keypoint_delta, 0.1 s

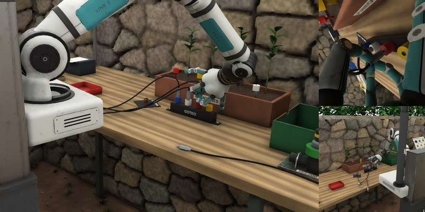R 159 383 1262, -44 61 66, -59 35 -73, 6, tips 0 -10 131, 100 -32 140, 2 13 132, -8 6 130, -89 -29 145. Base. Camera 476, 1 33 95, 100 -4 0

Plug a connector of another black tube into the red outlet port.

R499503504498502495505498504t500507495i500500500m500490495r505497497l500500500 B500500500
